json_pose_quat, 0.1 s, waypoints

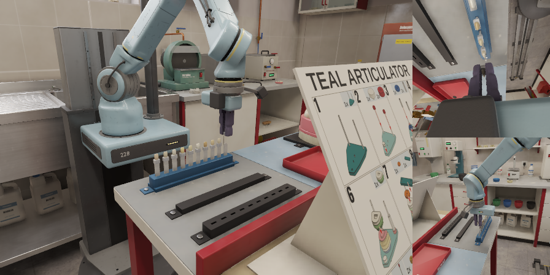R 538 75 95, 0 0 -100, -100 1 0, 7. Base. Camera 997 -347 283, -75 58 -32, 61 79 1
{"arm": {"position": [0.538, 0.075, 0.095], "rotation": [0.001, -0.705, 0.710, -0.001], "gripper": 0.007}, "base": [0.000, 0.000, 0.000]}

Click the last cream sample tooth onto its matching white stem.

{"arm": {"position": [0.534, 0.077, 0.078], "rotation": [-0.005, -0.705, 0.709, 0.002], "gripper": 0.000}}
